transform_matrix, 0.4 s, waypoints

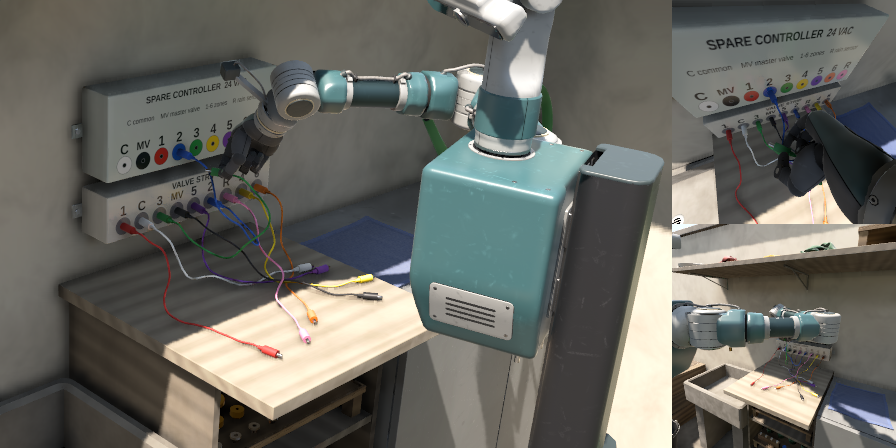R 582 -270 214, 31 38 -87, 53 -83 -17, 0, tips 18 36 105, 18 58 107, 7 45 63, -10 43 55, -22 42 51. Base. Camera -255 1251 864, 35 -86 -38, -91 -41 9
matrix: 0.789 0.529 0.314 0.582 0.408 -0.832 0.376 -0.270 0.460 -0.169 -0.872 0.214; gripper: 0.000; thumb: 0.018 0.036 0.105; index: 0.018 0.058 0.107; middle: 0.007 0.045 0.063; ring: -0.010 0.043 0.055; little: -0.022 0.042 0.051
base: 0.000 0.000 0.000

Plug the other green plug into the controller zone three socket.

matrix: 0.872 -0.083 0.483 0.635 -0.176 -0.973 0.149 -0.344 0.457 -0.215 -0.863 0.213; thumb: 0.021 0.054 0.095; index: 0.022 0.042 0.096
